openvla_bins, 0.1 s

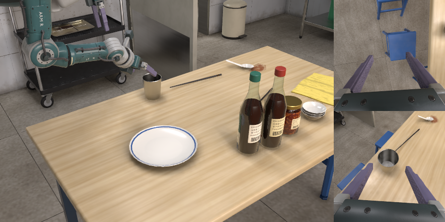R -87 -145 1349, 35 20 92, 90 21 -39, 80. L -277 -367 1599, 16 85 49, 51 36 -79, 80. Camera 729, -3 -85 -53

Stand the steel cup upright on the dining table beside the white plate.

128 134 132 128 130 129 255 128 133 132 128 128 128 255
